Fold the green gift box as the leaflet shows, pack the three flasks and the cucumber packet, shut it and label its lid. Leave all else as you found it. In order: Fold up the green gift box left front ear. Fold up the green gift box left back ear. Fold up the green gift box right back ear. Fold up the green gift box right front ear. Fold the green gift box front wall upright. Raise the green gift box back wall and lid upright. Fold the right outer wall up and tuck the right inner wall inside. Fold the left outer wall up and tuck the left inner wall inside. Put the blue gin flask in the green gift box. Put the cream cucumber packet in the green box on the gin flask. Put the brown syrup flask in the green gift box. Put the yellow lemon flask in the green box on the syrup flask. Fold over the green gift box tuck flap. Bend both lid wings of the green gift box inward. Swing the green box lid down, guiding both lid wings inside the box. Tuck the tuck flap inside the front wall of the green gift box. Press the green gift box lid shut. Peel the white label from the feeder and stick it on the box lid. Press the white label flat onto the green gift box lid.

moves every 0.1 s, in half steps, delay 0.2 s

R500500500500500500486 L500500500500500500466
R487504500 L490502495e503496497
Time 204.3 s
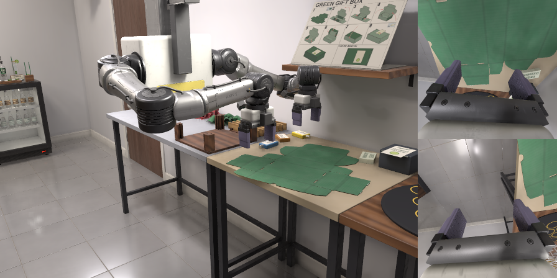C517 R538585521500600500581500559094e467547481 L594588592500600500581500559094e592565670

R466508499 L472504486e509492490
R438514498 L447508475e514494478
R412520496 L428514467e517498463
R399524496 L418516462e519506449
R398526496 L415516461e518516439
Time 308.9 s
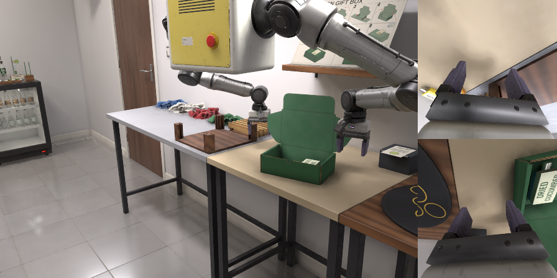C517 R621604545500600500419500559068e631536466 L556615651500600499403500524078e479543665

R501500497 B501502500
R501500497 L501500497
R502500499 L502500499 B500502500
L501500497
R501500497 Le506496504
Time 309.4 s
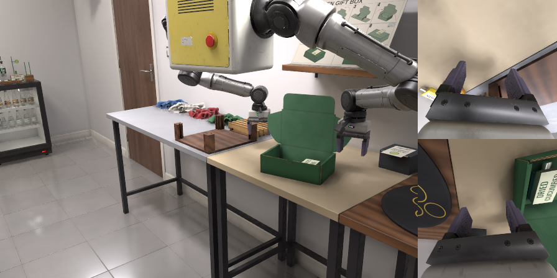C517 R621603545500600500419500559068e630535467 L556615651500600500403500524078e479543665

L502500499
R502500499
hold
L500500500
hold
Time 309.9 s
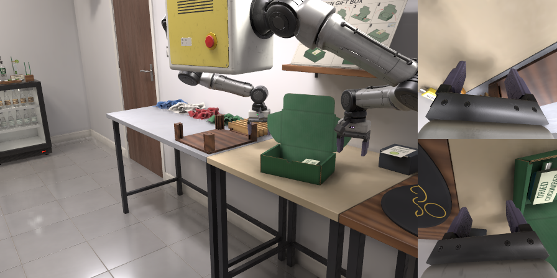C517 R621604545500600500419500559068e630535466 L556615651500600499403500524078e480542666

hold
hold
L515502514504494501500
L535506530508488499500
L558510546513484500500
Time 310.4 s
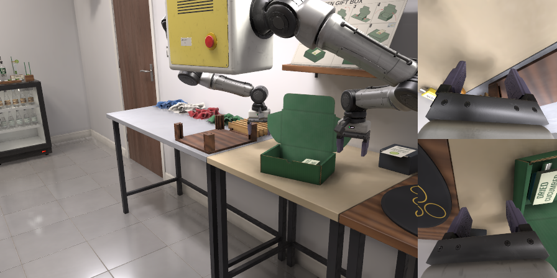C517 R621604545500600500419500559068e630535466 L556615651500600500403500523078e480542666

L572512558516478499500
L579512564520476497500
L579514566521474499500e585500478
L577514565519474500500e592496473
L576510563518476498500e592496467
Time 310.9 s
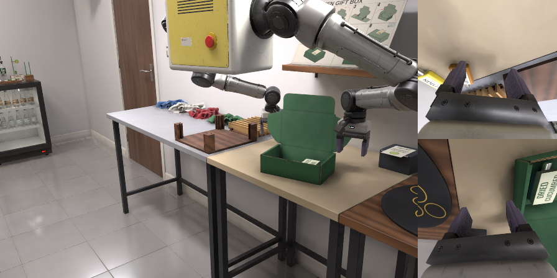C517 R621604545500600500419500559068e630535466 L573618665499599514400499505078e494545662

L561508551516482499500e577496466
L542508537513486500500e560494471
L522504520e534496482
L507500508504498499500
hold
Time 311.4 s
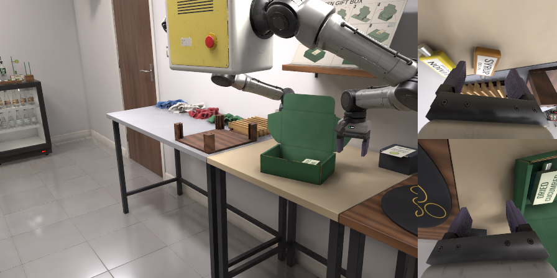C517 R621604545500600500419500559068e630535466 L589621679496596527401499486078e517544654

hold
hold
hold
L499502498
hold
L501500497
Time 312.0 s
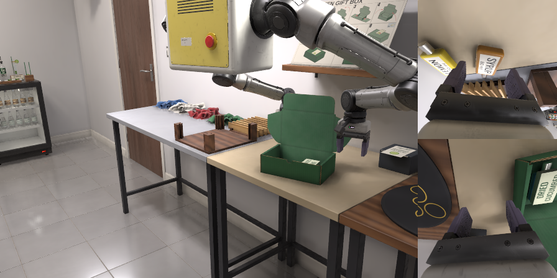C517 R621604545500600500419500559068e630535466 L590621679496596528401500486078e518543653

hold
hold
hold
L498512501
L497524503
L496536501
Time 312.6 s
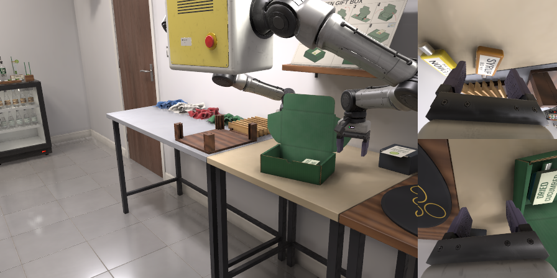C517 R621604545500600500419500559068e630535466 L590621679496596528401500486078e518544653

L498540501500500500472
L500534500
L500522500
L500510500
hold
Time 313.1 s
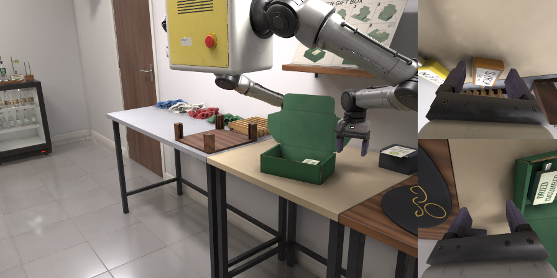C517 R621604545500600500419500559068e630535466 L589630679496596527401500486074e521547648

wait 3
L500500500500500500494
hold
hold
L501488502
L499474498
L489452491500510500500
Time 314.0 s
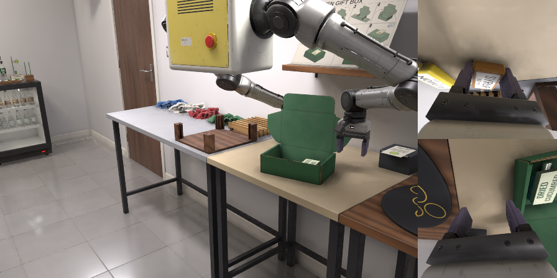C517 R621604545500600500419500559068e630535466 L589631679496596528401500486055e522547647

L470438479500522500500e426480563
L445452462500540500500
L427478444498556501500
L414494432499564503500
L413496430500564500500e402486535
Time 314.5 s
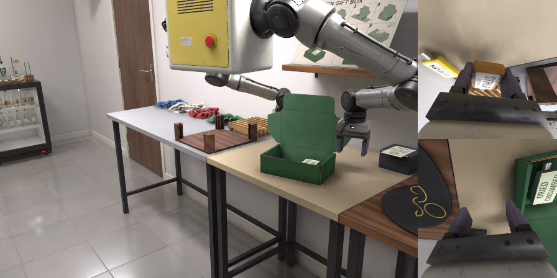C517 R621604545500600500419500559068e630535466 L583619674501596528400501503055e507544659

L419492428500558500500e417482528
L425486422498548501500e430486517
L435478414498530501500e446494508
L444470409e462502500
L450466407e473508496
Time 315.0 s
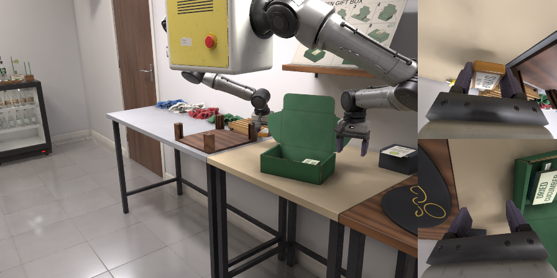C517 R621604545500600500419500559068e630535466 L561617655515596523416500554055e482541667

L452466406e480512492
L452466408e488516489
L452464408e491520486
L452464408e496524482
L454466408e503528478
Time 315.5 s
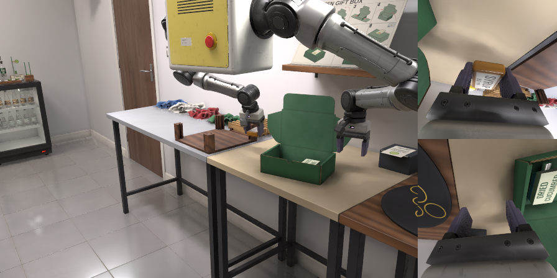C517 R621604545500600500419500559068e630535466 L547607630516596522419500558055e475543666

L464470405e520538470
L480474403
L522492415
L564512428
L590522440500502500500e594536445
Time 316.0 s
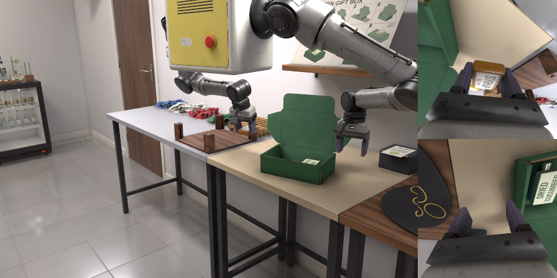C517 R621604545500600500419500559068e630535466 L536599605516596522419500558055e478552659

L594526445500502500500e592524446
L590526449e585520444
L588528449e578516442
L576544457
L559560468
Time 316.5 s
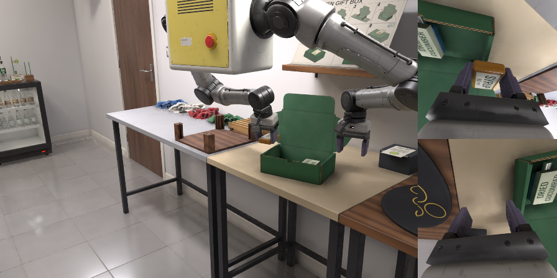C517 R621604545500600500419500559068e630535466 L558604588516596522419500559055e501562643

L532576481
L513582494e500514475
L500570500e495510485
L499550503
L498532501
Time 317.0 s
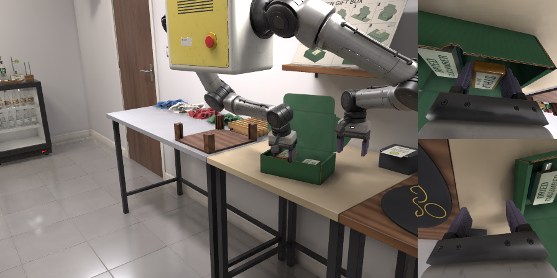C517 R621604545500600500419500559068e630535466 L571621580516596522419500559055e510566631

L498522501500500500513
hold
L500502500
hold
hold
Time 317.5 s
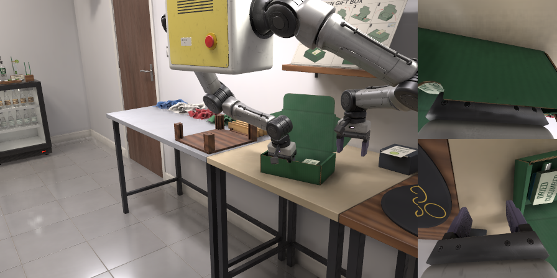C517 R621604545500600500419500559068e630535466 L571630580516596522419500559061e509568628

hold
hold
hold
L501478502500500500508
L501452502
L501426502e510484522
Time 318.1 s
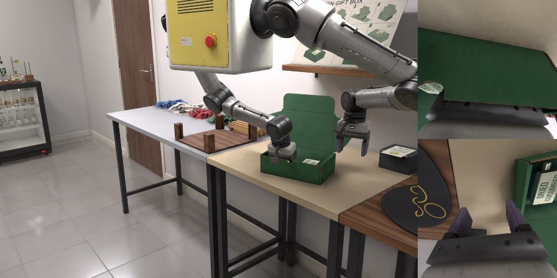C517 R621604545500600500419500559068e630535466 L571630580516596522419500559068e509568628

L497410503500498500500e511480528
L480410517498492501500e495482535
L463422535496486501500
L443454555496476499500
L430486568494470500500
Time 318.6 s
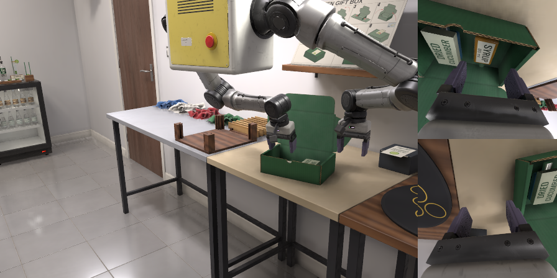C517 R622604544500600500419500559068e630535466 L568608583516596522417501556076e510564635

L423500572494468500500e407490550
L424502574494468500500e406482548
L426502573494468500500e403478543
L425502572492468501500e399474538
L425502572492470501500e400466536
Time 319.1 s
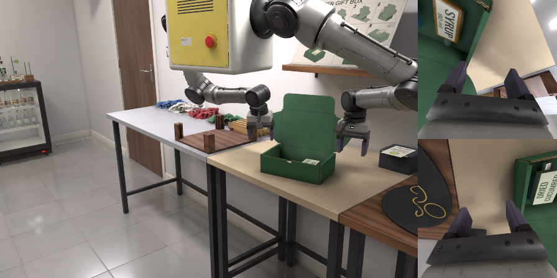C517 R621604545500600500419500559068e630535466 L549604602510598519405504530076e488561648

L426502573494470500500e401460533
L426502573494468500500e404452528
L425502572494468500500e405446525
L427502571494470500500e410440522
L427502571494470500500e415436518
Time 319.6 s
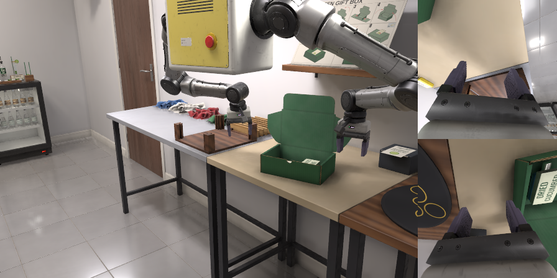C517 R621604545500600500419500559068e630535466 L529605622505599515400505501076e461551658

L427500571494468500500
L425500572494468500500
L425502572492470501500
L427502571492470501500
L427500571494468500500
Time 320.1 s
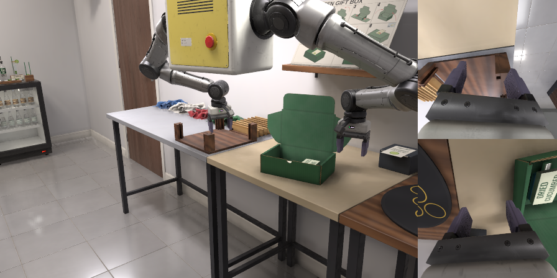C517 R621604545500600500419500559068e630535466 L509605641502600509404504471076e438533662

L427500571494468500500
L427502571494470500500
L429500570494470500500
L443500557494476500500
L459500541496482499500
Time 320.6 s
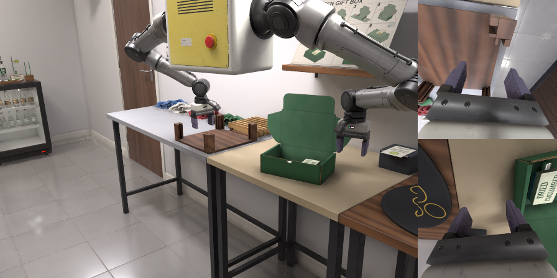C517 R621604545500600500419500559068e630535466 L489606661500600503417501444076e423513662

L479500520
L493500504500498500500
hold
hold
hold
hold
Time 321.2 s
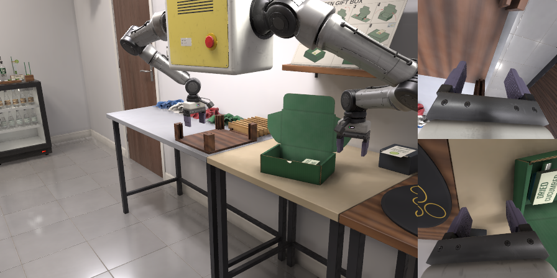C517 R621604545500600500419500559068e630535466 L481605668500600500424500435076e420506662

B500501500
B500503500
B500504500
B501504500
B501504500
B500505500
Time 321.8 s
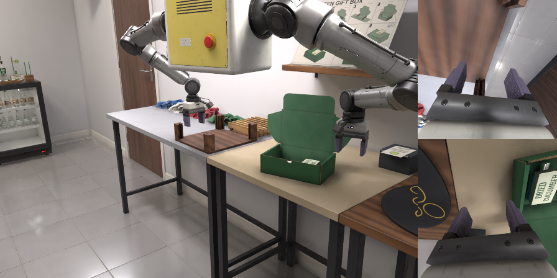C517 R620604546500600500419500559068e629535467 L480605669500600500424500435076e419506662

B500506500
B501506500
B501506500
B501505500
B501505500
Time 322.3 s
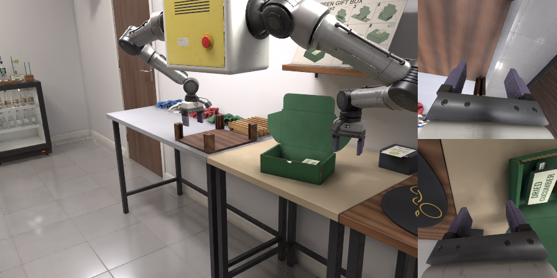C517 R619604548500600500419500559068e628535469 L479605671500600500424500435076e417506665

B500505500
B500504500
B501503500
B501503500
hold
